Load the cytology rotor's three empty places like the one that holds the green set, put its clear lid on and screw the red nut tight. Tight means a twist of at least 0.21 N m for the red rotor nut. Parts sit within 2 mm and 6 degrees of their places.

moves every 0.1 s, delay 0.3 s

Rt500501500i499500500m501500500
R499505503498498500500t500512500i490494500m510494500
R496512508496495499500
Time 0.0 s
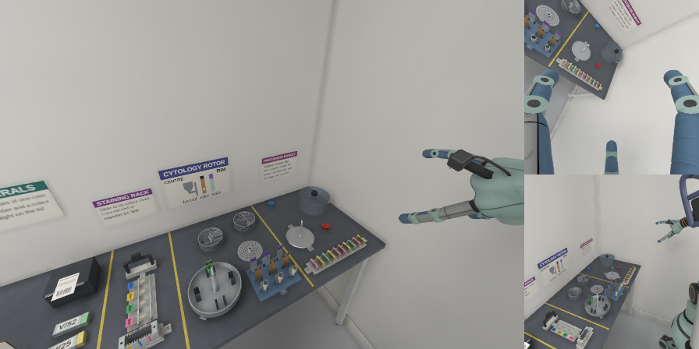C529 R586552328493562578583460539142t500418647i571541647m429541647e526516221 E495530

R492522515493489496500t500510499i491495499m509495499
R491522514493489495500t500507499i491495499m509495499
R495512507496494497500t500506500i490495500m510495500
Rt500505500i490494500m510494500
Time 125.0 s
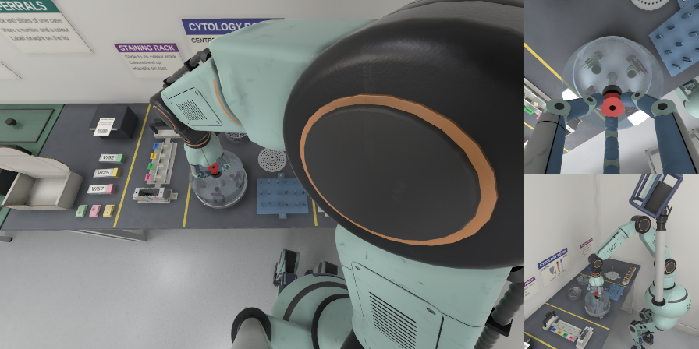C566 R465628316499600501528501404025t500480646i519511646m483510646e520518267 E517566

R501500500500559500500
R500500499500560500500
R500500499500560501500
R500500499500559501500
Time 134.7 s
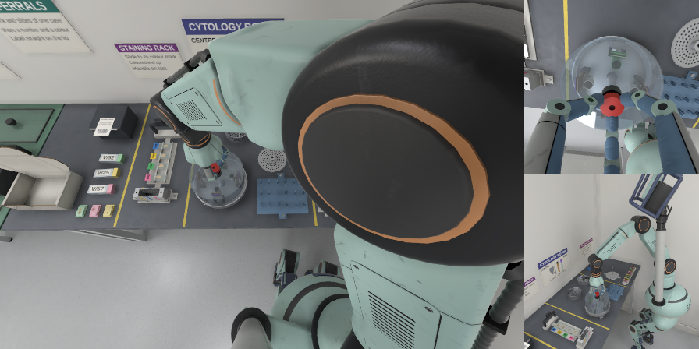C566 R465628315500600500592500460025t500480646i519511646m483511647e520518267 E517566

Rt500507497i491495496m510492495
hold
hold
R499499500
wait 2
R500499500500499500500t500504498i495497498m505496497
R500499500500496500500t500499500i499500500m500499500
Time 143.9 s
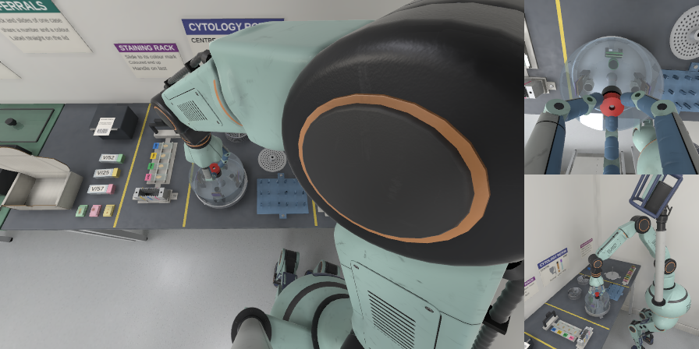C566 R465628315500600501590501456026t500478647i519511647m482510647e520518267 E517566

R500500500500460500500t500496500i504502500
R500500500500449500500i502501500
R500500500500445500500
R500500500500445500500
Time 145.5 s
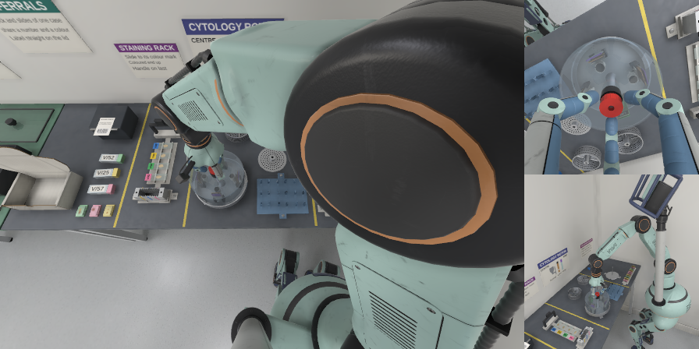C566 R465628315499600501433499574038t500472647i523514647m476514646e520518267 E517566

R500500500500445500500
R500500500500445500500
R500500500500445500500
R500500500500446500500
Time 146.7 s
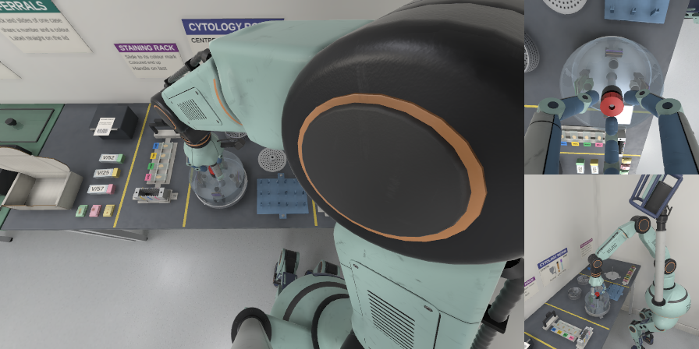C566 R465628316500600500457500410038t500472647i523514647m476514646e520518268 E517566

Rt500505500i495497500m504498500
Rt500501500i498499500m504498500
Ri500500499m504498500
Rt500504498i495497498m502498499
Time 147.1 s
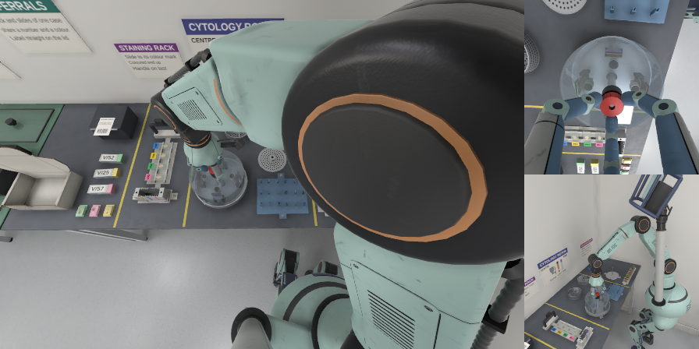C566 R465628316500600500457500410030t500477647i520511647m480512646e520518268 E517566

Rt500510496i488493495m509495496
R500500500500504500500t500514495i484491493m513493493
R500500500500522500500t500513495
R500500500500541500500m512492493
R500500500500550500500t500511495
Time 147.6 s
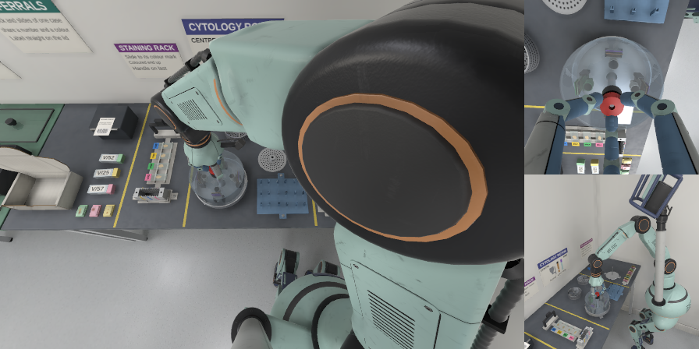C566 R465628316500600500456500410026t500479647i519510647m482510646e520518268 E517566

R500500500500553500500t500512495i484492492m512491493
R499500500500553500500t500514494i482491491m514490492
R499500500500553500500t500515493i480490490m516489491
R499500500500552500500t500516492i479490489m517489490
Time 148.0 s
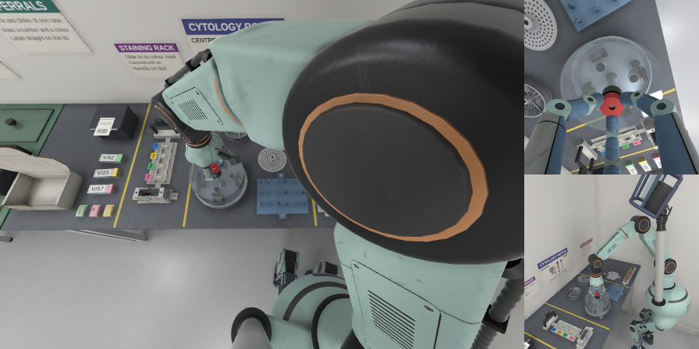C566 R465628316500600500413500451025t500479647i519510647m483511646e520518268 E517566

R499500500500553500500
R499500500500553500500t500516493m517489490
R499500500500552500500
R499500501500552500500
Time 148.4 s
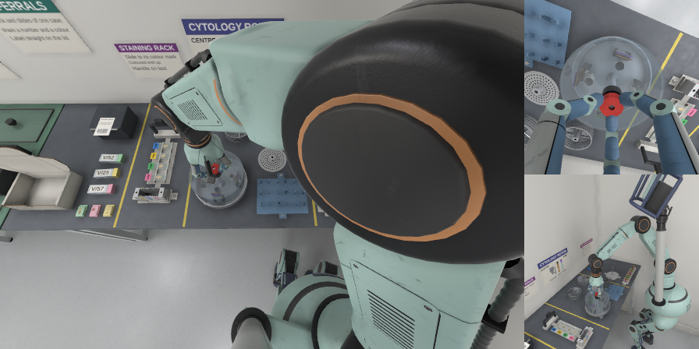C566 R465628316500600500404500529024t500479647i518509646m483510646e520518268 E517566

R500500501500552500500
R500500500501552500500i480491490
R500500500501553500500
R500500500500553500500t500514494i483493492m514490492
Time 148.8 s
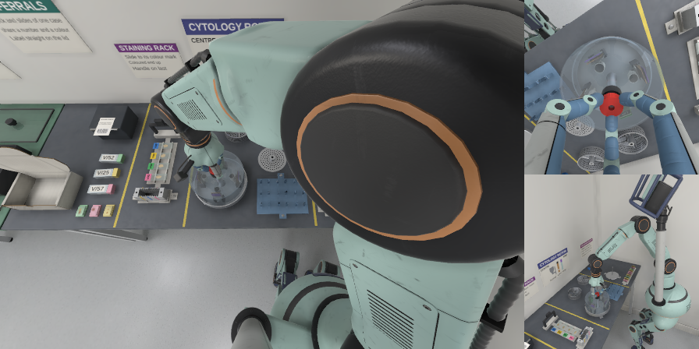C566 R465628316500600500453500588024t500479647i518509646m483510646e520518268 E517566

R500500501500552501500t500511495i485496493m511490493
R500500501500545500500t500512494i482496492m512488492
R500500500500536500500t500512495i483497493m511488493
R500500500500520500500t500513494i480497491m513486491
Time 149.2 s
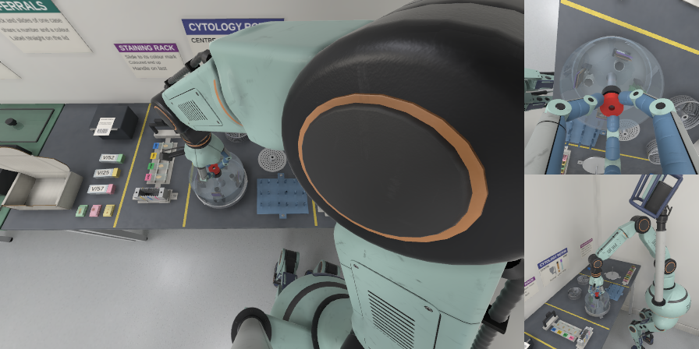C566 R465628315500600500520500598024t500480646i519508646m484512646e520518268 E517566

Rt500514493i478498490m514483490
Rt500515493i476498489m514482489
Rm514481489
R500500500500504500500i476499490m513481490
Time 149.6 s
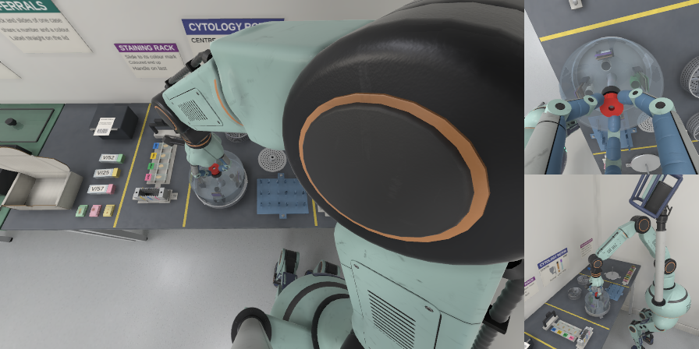C566 R465628315499600500566500575024t500480646i520506646m485514646e520518268 E517566

R500500500500518500500
R500500500500531500500i475501490m513480490
R500500500500524500500
Ri474502489m512478489
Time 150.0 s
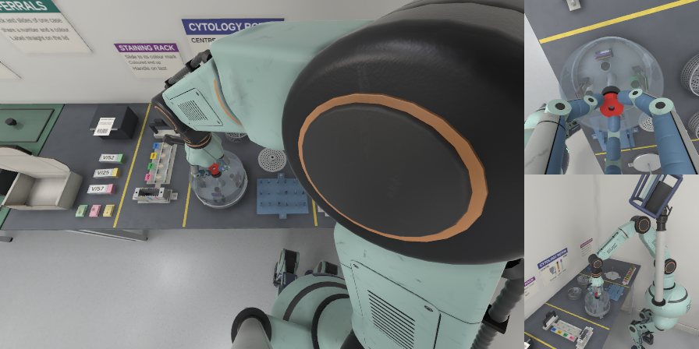C566 R465628316499600500567500574024t500480646i519506646m484513646e520518268 E517566

hold
Ri477499489m511476489
R500500500500504500500i481493490m510476489
R500500500500519500500
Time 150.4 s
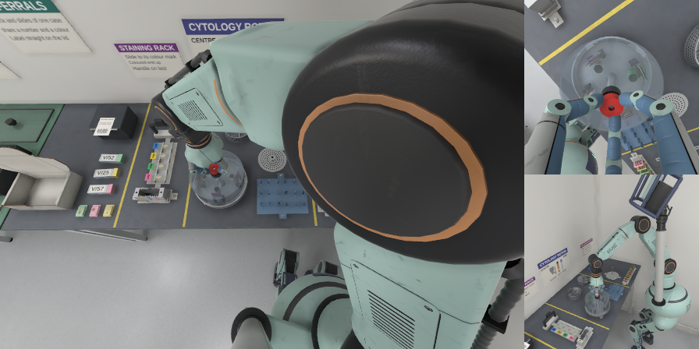C566 R465628316499600500586500551024t500480646i516512646m485514646e520518268 E517566

R499500500500531500500
R499500500500524500500
Rt501516493i481495491
hold
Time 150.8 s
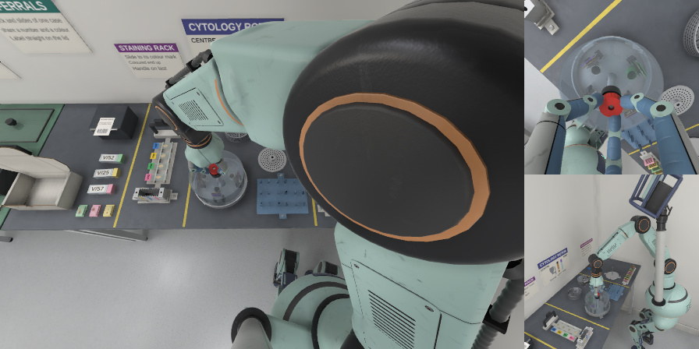C566 R465628316499600500593501536024t500479646i516512646m486514645e520518268 E517566

hold
Rt500508497i490498496m505488496
Rt500500499i499500500m501500500
Rt500498500i502501500m498501500
Rt500496500i503502500m495501500
Rt500490500i509505500m489502500
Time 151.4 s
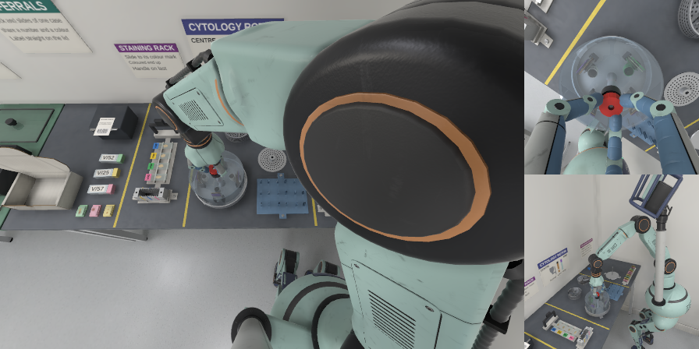C566 R465628315499600500597501523024t500479647i516511646m487514645e520518268 E517566

Rt500478500i520511500m476509500
Rm476507500
Rt500488500m485504501
hold
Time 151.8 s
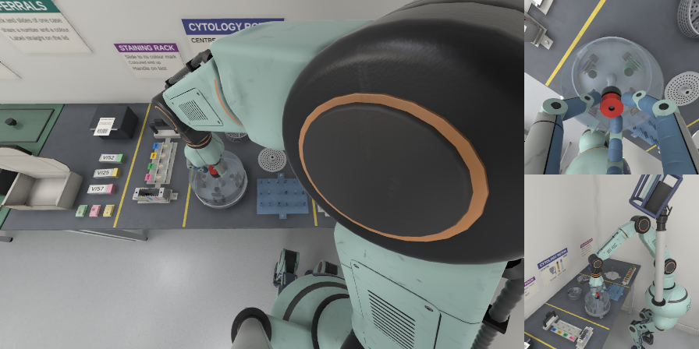C566 R465628316499600500598501522031t500475647i519512646m484518646e520518268 E517566

Rm499499501
Rm500499500
hold
R500495500
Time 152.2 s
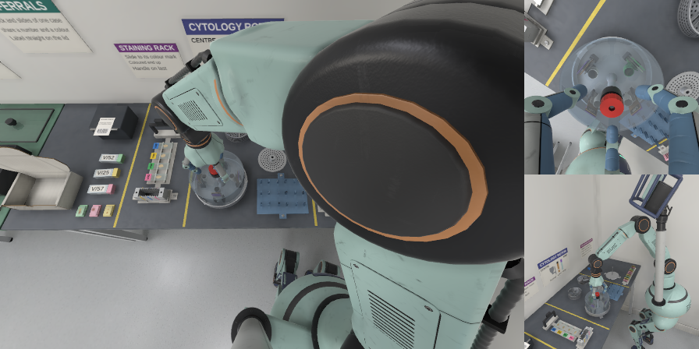C566 R465628316499600500598501522074t500455647i538523646m461524647e520518268 E517566

R500486500
R502477502501501500500
R507472506502502501500
R518471514504505503500
R532474523507509506500
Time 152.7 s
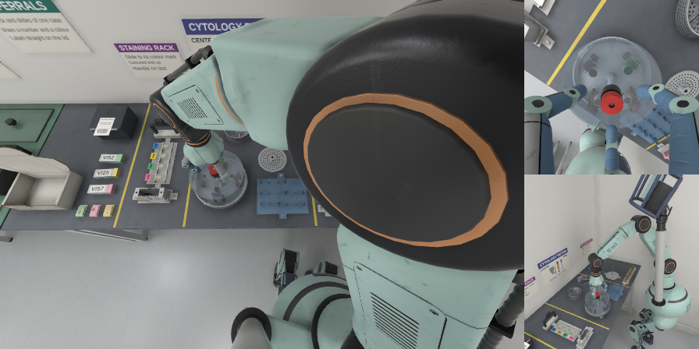C566 R465626315499600500598501522074t500455647i539523646m461523647e521517267 E517566

R543478528510512507500
R548481529511513507500
R550482526512513507500
R552482522512513506500
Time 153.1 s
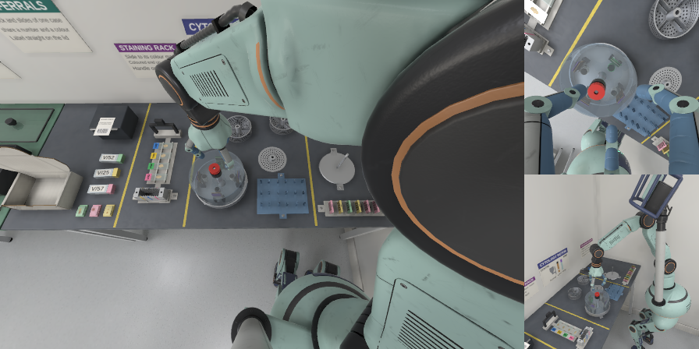C566 R470615320496600505599503516074t500455647i539523646m461523647e530512262 E517566

R555482519513513506500
R556482516513513505500
R555481512513513504500
R550480508512512503500
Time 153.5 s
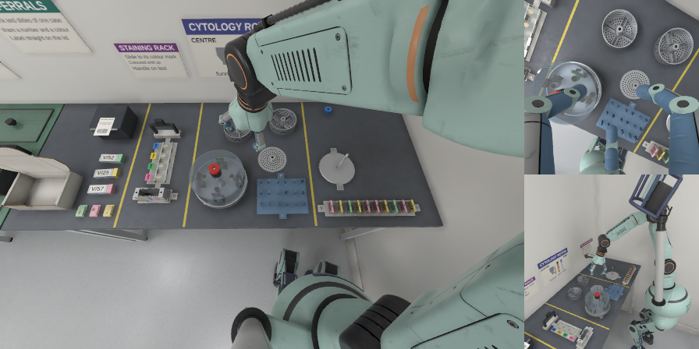C566 R494605334487596526599515496074t500455647i539523646m461523647e544505253 E517566

R539480505510509502500
R523482502506506500500
R510487501
R503494501
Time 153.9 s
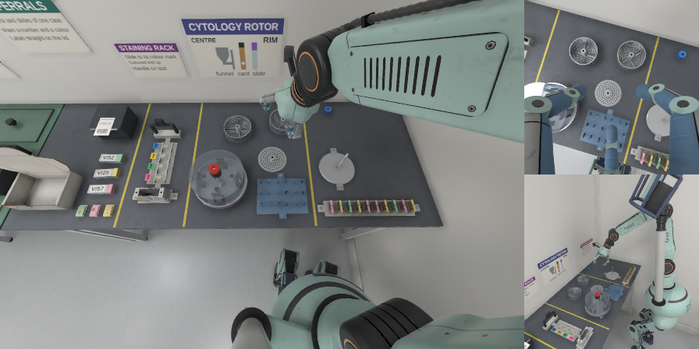C566 R518597340486588546595525481074t500455647i539523646m461523647e554501239 E517566

R501499501500500500500
hold
hold
hold
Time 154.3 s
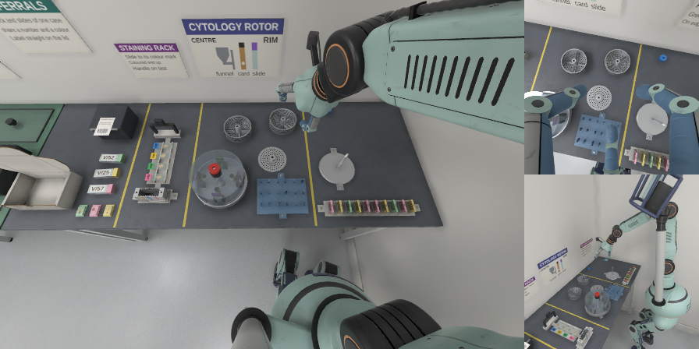C566 R525591341489585551594526477074t500455647i539523646m461523647e556500234 E517566

hold
hold
hold
hold
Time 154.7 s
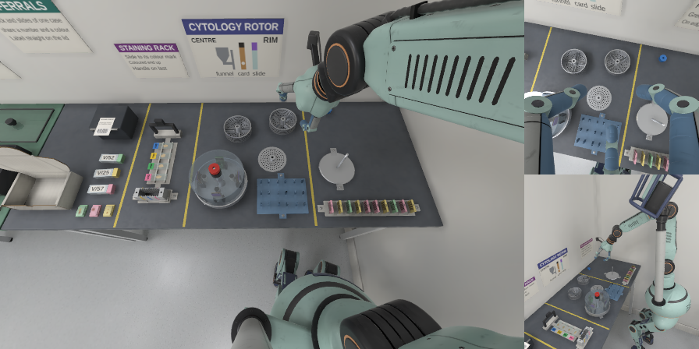C566 R525591341489585552594526477074t500455647i539523646m461523647e556500234 E517566

hold
hold
hold
hold
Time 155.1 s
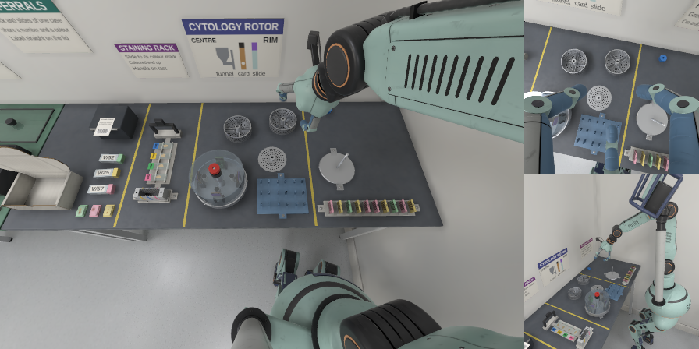C566 R525591341489585552594526477074t500455647i539523646m461523647e556500234 E517566

done
